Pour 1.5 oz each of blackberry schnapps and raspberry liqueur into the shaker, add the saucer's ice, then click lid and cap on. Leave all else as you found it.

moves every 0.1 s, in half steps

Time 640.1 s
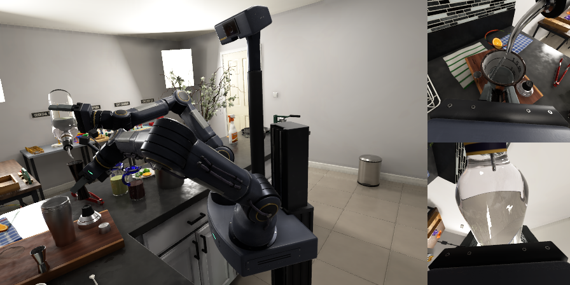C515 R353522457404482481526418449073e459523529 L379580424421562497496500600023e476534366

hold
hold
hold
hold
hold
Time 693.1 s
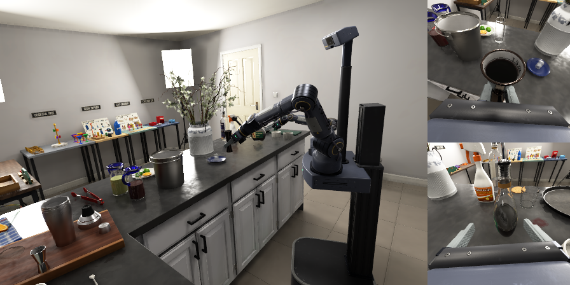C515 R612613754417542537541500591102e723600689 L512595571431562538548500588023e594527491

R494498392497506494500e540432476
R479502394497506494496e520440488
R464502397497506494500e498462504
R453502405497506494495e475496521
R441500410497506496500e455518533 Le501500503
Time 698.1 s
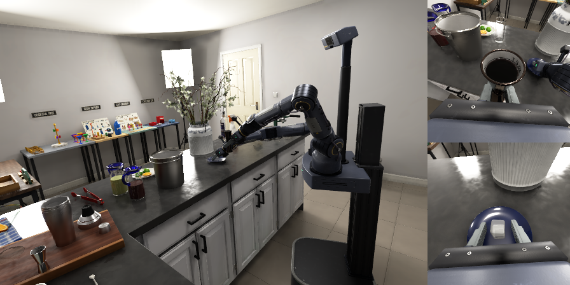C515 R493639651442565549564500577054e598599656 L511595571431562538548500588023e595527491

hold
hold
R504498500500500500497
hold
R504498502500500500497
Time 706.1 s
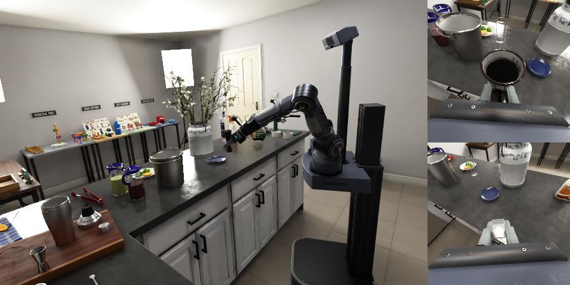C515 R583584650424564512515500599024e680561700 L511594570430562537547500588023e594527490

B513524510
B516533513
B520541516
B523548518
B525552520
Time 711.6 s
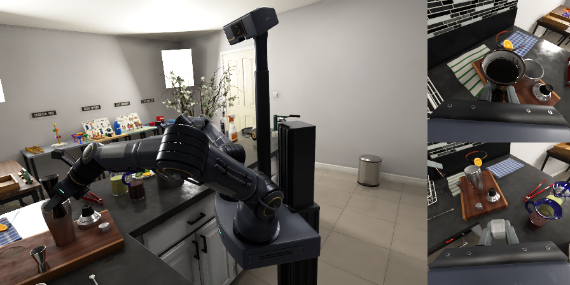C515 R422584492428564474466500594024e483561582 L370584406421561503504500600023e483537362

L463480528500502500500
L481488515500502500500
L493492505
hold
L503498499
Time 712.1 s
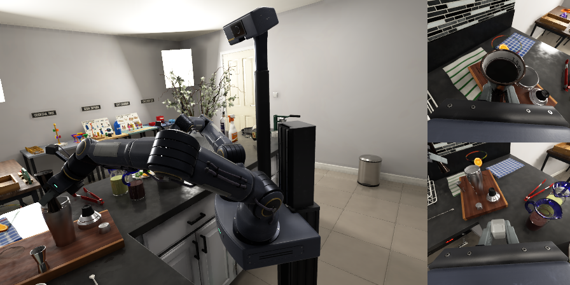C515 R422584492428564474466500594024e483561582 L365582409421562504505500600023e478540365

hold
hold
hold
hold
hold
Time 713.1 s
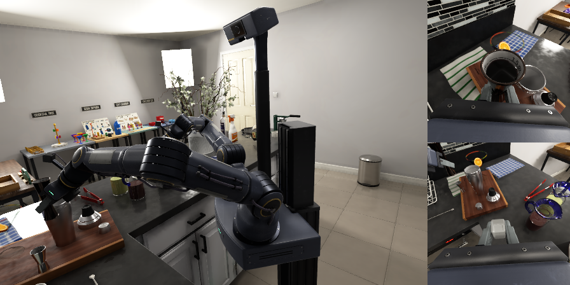C515 R422584492428564474466500594024e483561582 L358590410422562501505504600023e472544368

L453558511489500499500
L468536510479500498500
L485508510468500497500
L500490509464500495500
L503490506463498494500
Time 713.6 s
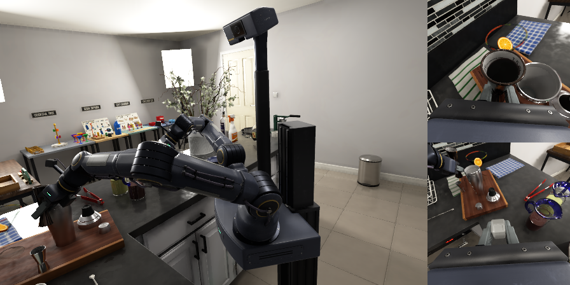C515 R422584492428564474466500594024e483561582 L352596413424564485506529596023e463548379

L501494498463498494500
L502502492463500494500
L505514487463500494500
L507522488464500495500e484514526
L506518485464500495500
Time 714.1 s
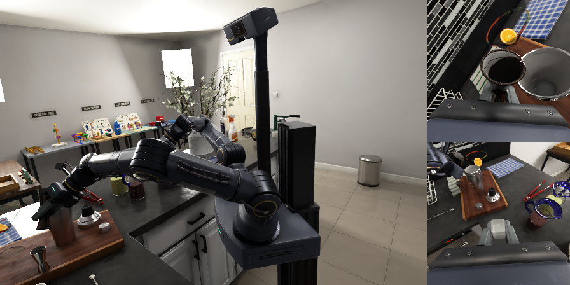C515 R422584492428564474466500594024e483561582 L352599412428560465508557582023e459549389

L506506485464500495500
L505494487463500494500
L504486488463500494500
L504484488463500494500
L506482489464500495500
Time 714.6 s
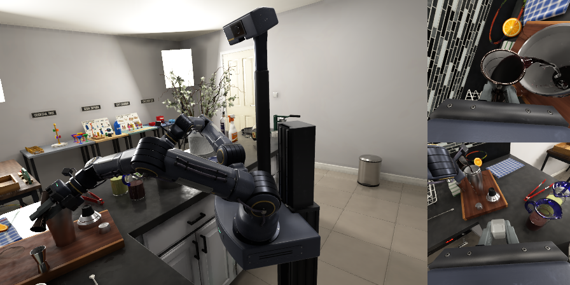C515 R422584492428564474466500594024e483561582 L353597408431546444513583554023e456550397

L505482491464500495500
L505480491463500494500
L504478493464498495500
L503472495464500495500
L504470497463500494500
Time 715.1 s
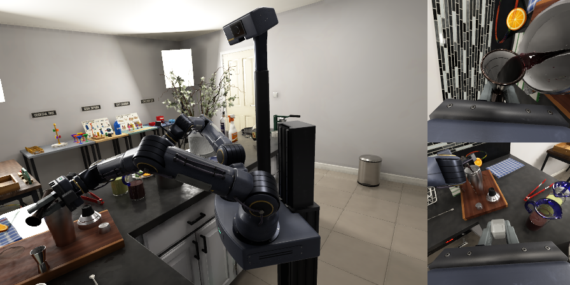C515 R422584492428564474466500594024e483561582 L353591407433528431518596522023e455550405

L503470499464500495500
L502470501464500495500
L503470504464500495500
L502474505469500495500
L503478504472500497500
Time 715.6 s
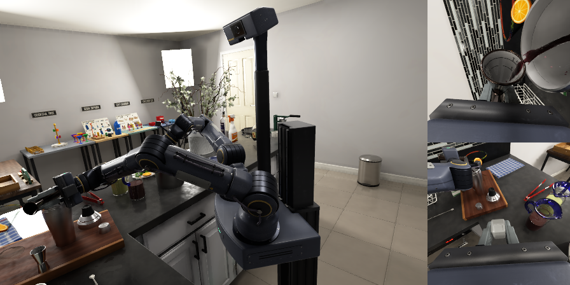C515 R422584492428564474466500594024e483561582 L353585408434510425523597493023e454552412

L504484502479500498500
L502490501489500499500
L503494499496500500500
hold
hold
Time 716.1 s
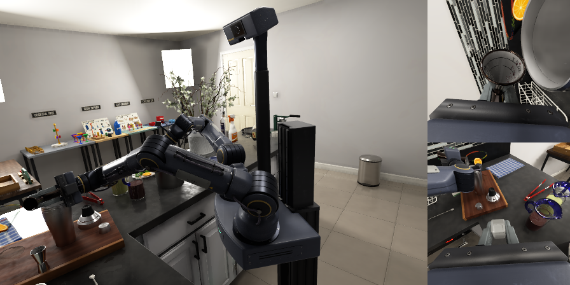C515 R422584492428564474466500594024e483561582 L353582408434503425524596482023e454552414

L502500496503500499500
L503504495511500501500
L504510493520500504500
L505522491537500506500
L505530491550500508500
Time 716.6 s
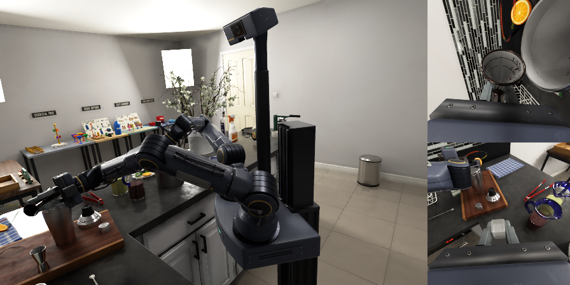C515 R422584492428564474466500594024e483561582 L353586407434517427521598503023e454551411

L504530493556500509500
L503528499558500510500
L501526503561500510500
R501498498 L501524507559500509500
R494498490 L501518512556500509500
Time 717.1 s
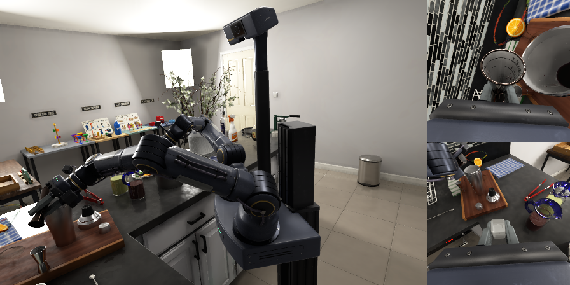C515 R422584492428564474466500594024e483561582 L353594408432545442513585551023e457549399

R482498479 L501514514556500509500
R463498460500498500500 L504508509553498510500
R447496442500496500500 L510504503548494512500
R435496434e426482443 L517500498539492512500
R428496428500496500500e419492434 L522496493536490510500
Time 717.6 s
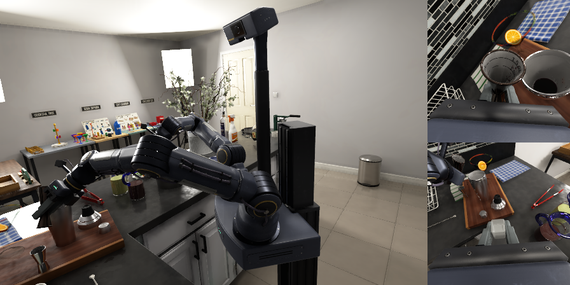C515 R407584478429565472464500593024e470556572 L355596410428560466501551586023e461546387

R423498423e419498430 L522504493534488509500
R423498423499496502500e426504427 L520514492533488511500
R422496420499496502500e428510423 L522526493533488511500
R425496424500496500500e435514422 L523538492534488509500
R425496424500496500500e440518421 L522550493534488509500
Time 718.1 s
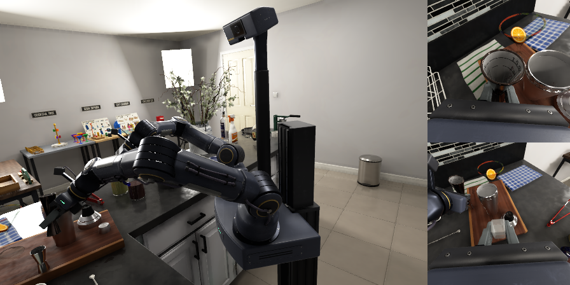C515 R386584458430565470461500592024e450557552 L360603408425562477487521597023e465545378

R427498425499496502500e447520420 L522560493533490511500
R431498429e455520422 L519574494527490510500e497536467
R439496440499498502500 L514582496521492507500
R455496456 L507574499
R475498475499498502500 L504558500
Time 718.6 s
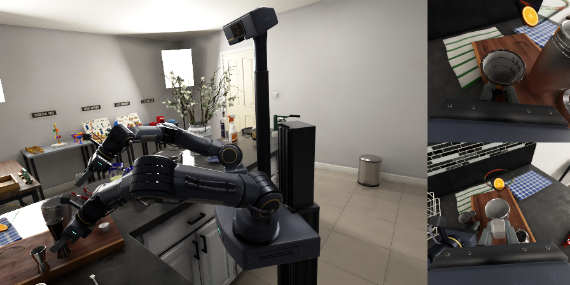C515 R369583442431565468459500591024e440561532 L363623407423561484481501598023e464554371

R490498490 L504536500500500500500
L503518499
L503506499
L502500501500500500519
hold
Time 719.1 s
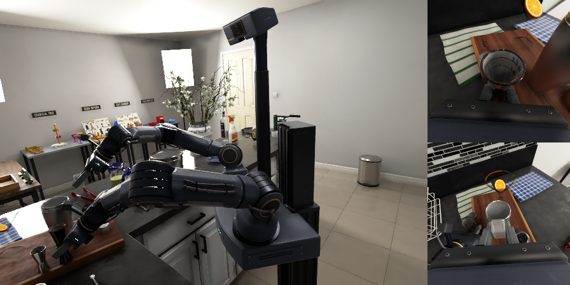C515 R368583441430564468458500591024e439561531 L363628407423562484480501598026e462557370

hold
hold
L503498499
hold
hold
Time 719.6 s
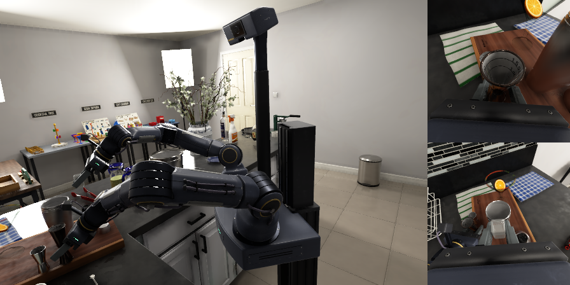C515 R368583441430564468458500591024e439561531 L363627407423562484480501598042e462557370

hold
hold
hold
L501498503
hold
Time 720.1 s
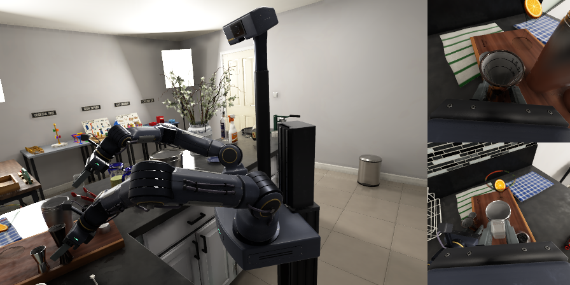C515 R368583441430564468458500591024e439561531 L363627407423562484480501598042e462557370

hold
hold
R503498499e502492496
Re511470497
Re518454496
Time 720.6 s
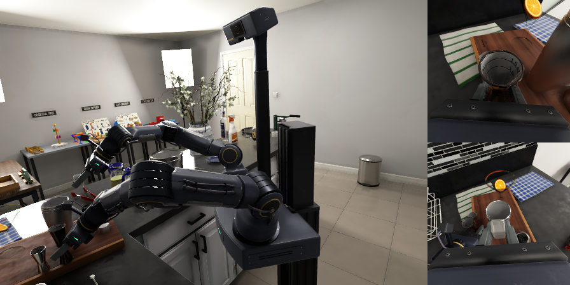C515 R368583441430564468458500591024e440558531 L363627407423562484480501598042e462557371

Re521450495
Re523450492
Re519462490
hold
hold
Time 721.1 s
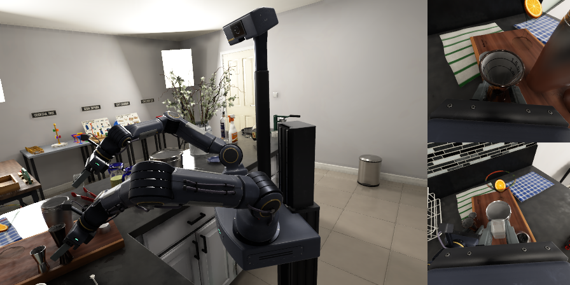C515 R368583441430564468458500591024e445547529 L363627407423562484480501598042e462557371

hold
R485502494 L514490503
R466506484 L528478506
R440510468 L547458509
R422516459 L562442515502500501504
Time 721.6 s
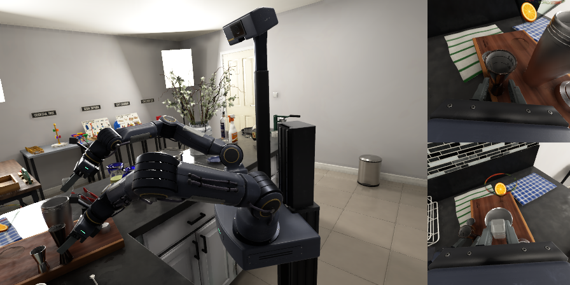C515 R358585436431564468458500591024e442551523 L371621409423561484480501598042e466552369

R436534466502498501500 L566440526501510498500
R462546482 L562450537500522496509
R483540493500500500500 L552464548498530495500
R495530497 L541480551499536493506
R500514500 L534488552499538493500
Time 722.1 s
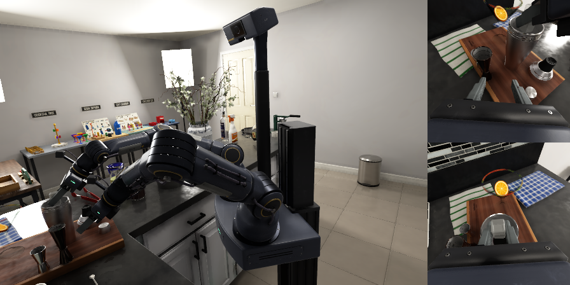C515 R350596432431565468458500591024e437560514 L384611420424565503505501600057e477540366

R502502501499500502512 L535490550499536493506
L536490551501536494500
L536490551501536494506e513496489
L535492550498538495500e506502489
L530500550498536495500e496510491
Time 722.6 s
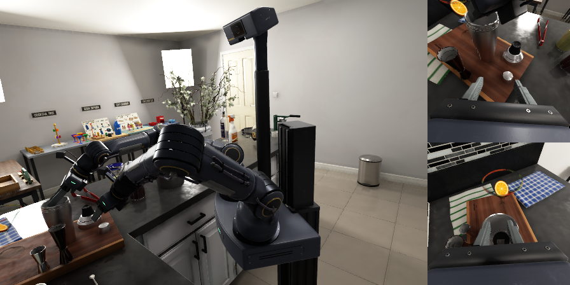C515 R350595432431564468457500591036e437560514 L393609432432569526536501593069e481537364

L511526544500526496500
L492548536499516497500
L485548524
L487530511500502500500
L495512504
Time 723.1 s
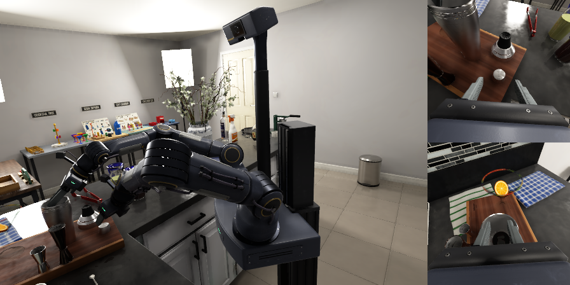C515 R350596432431564468457500591036e437560514 L391619440438571534549500587069e474544365

hold
hold
hold
L502500501
hold
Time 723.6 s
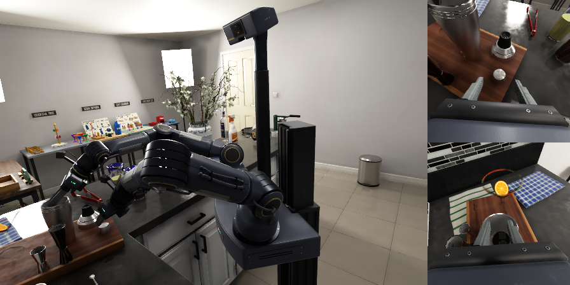C515 R350595432431564468457500591036e437560514 L391619440438570534548500587069e473544365

hold
hold
hold
hold
hold
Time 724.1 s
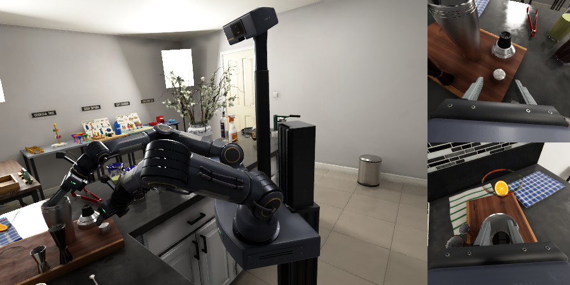C515 R350596432431564468457500591036e437560514 L391619440438570534548500587069e473544365

hold
hold
hold
R505482503 L498506504
R511464506500500500504 L491518509
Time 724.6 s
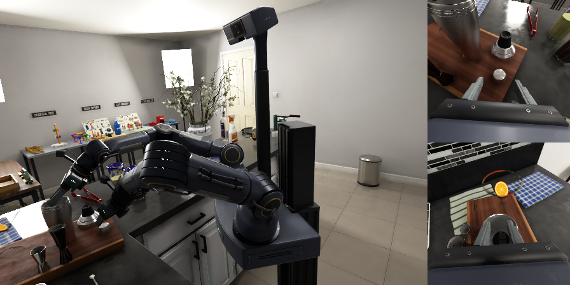C515 R350594432431564468457500591036e437559515 L391620440438570534548500587069e473545366

R522446523 L481536515
R534438543501498498513 L471548521
R545452569501494498500 L468546522
R555478584501492498511 L472540519
R557508589501492498500e537490601 L481526515500500500500
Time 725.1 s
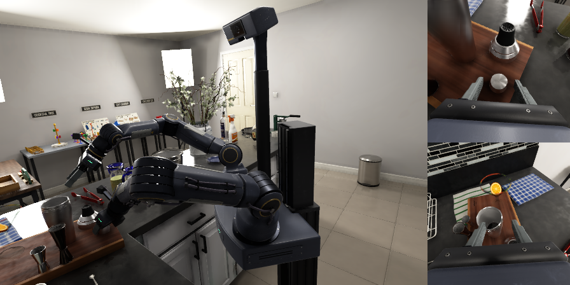C515 R361583448433565465454499589057e444550530 L383632446438571534549500587069e464554370

R555530588502492496508 L489516508500500500460
R548552580500492496500 L496504503500500500460
R540568569501494498500 L500500500500500500460
R517576541501496498500 L503498499500500500460
R494574511 L503498499500500500460
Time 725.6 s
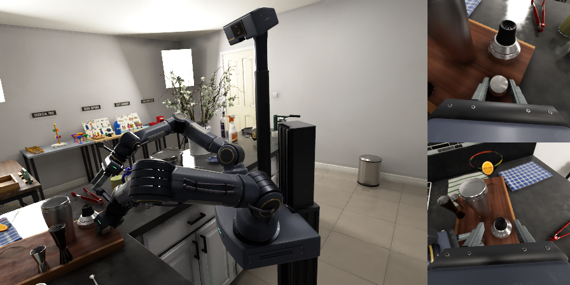C515 R370599465436567462449500586065e452552551 L382633446438571534549500587044e462556371

R485558494 L501498498500498500490
R487534491e480530494 L503498499500500500490
R494514494e487520495 L504498500500500500490
R501502498
L502498501
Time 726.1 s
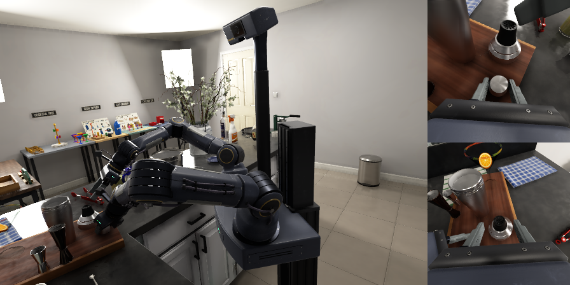C515 R367606464436567462449500586065e449557550 L382633446438571534548500588043e462556372

hold
hold
hold
hold
hold
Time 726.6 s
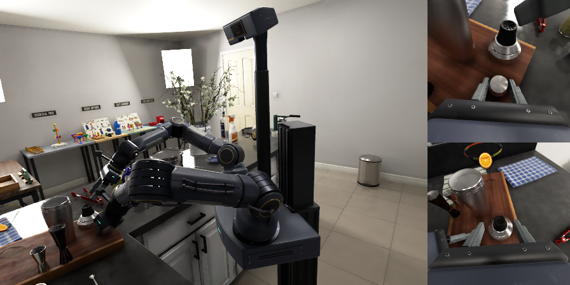C515 R367606464436567462449500586065e449557550 L381633446438571534548500588043e462556372

hold
hold
hold
hold
R504498497
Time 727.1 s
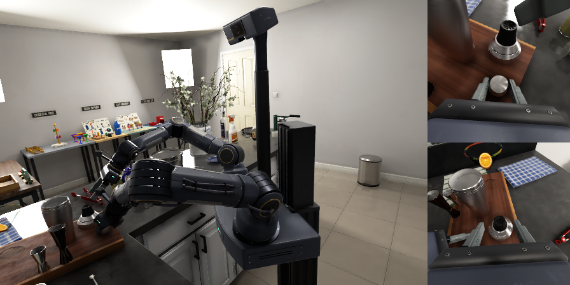C515 R367606464436567462449500586065e449557550 L381633446438571534548500588043e462556372

hold
hold
hold
R496508498 L503486499
R489520492500498500500 L503470499
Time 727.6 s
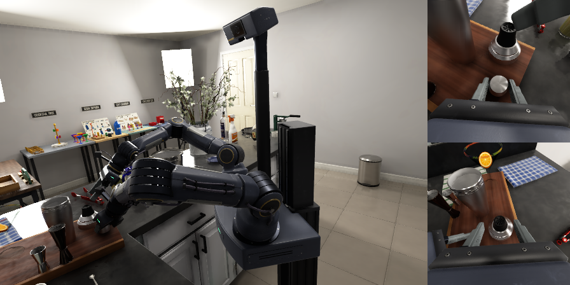C515 R367607463436567462449500586065e448558549 L381632446438571534548500588043e462555372

R478534486 L505448496
R469546481 L507432488e525470486
R468546479 L511422463500498500500e538468471
R472538481 L516420440e552466457
R480524487 L519422426500496500500e559470452
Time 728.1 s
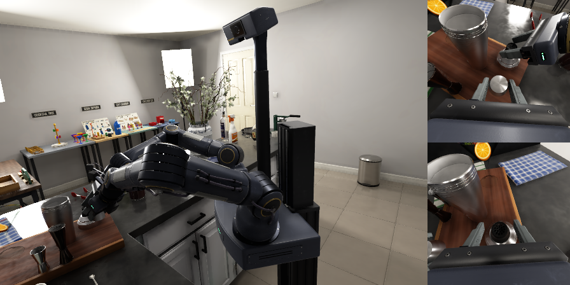C515 R358618458437567462448500586065e442566543 L383614439438571533547500588043e472546366

R489514492499500502460 L522426421500496500500
R497506496499500502460 L522428421500496500500
R500500500500500500460 L520428420500496500500
R502498501500500500460 L518430423500496500500
R503498499500500500460 L517438430500496500500
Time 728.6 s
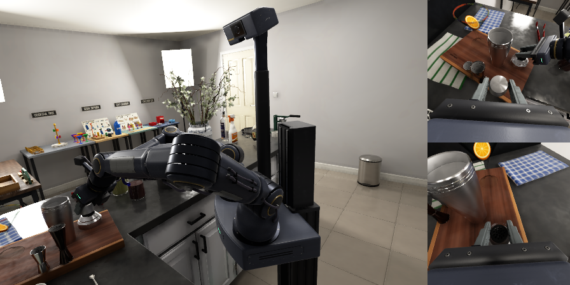C515 R357620457436567461448500585035e441568542 L389593415436571531543500590043e489540354

L513454450
L510470469500498500500
L505486487
hold
hold
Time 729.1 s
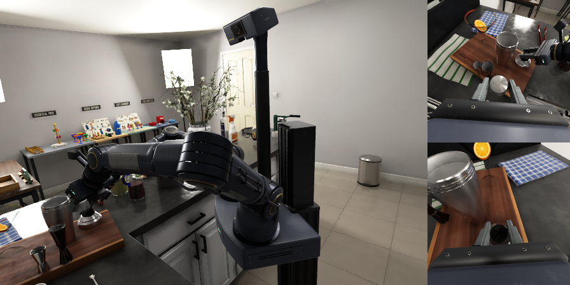C515 R357620457436567461448500585034e441568542 L390587409436571530542500591043e495539351

hold
hold
hold
hold
hold
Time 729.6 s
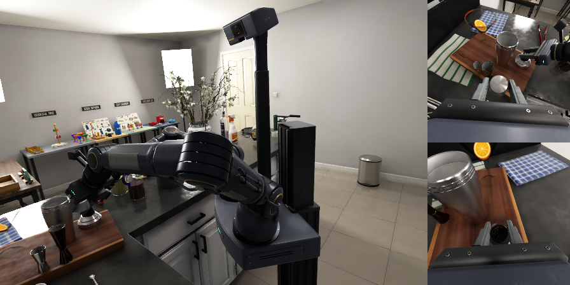C515 R357620457436567461448500585034e441568542 L390588409436571530542500591043e495539351

hold
R502488501
R503474499
R504448500
R515428501
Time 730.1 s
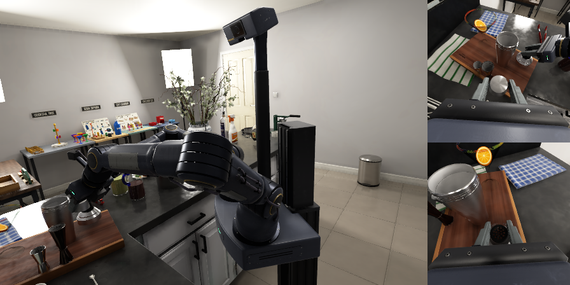C515 R357613457437567461448500586034e441565542 L390588409436571530542500591043e495539351

R542420502
R567422502
R578428503e537448524
R578428498500498500500
R560418484
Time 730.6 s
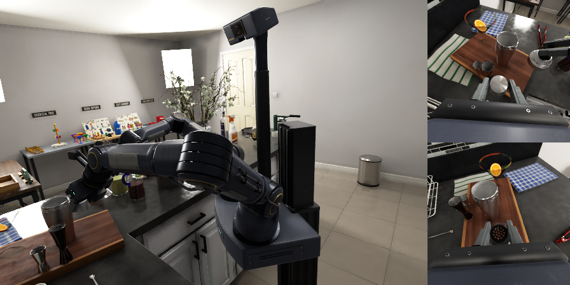C515 R373595457436567461448500585034e451550547 L390587409436571530542500591043e495539351

R537410470
R505412460
R483424459500498500500
R481446467
R488468480
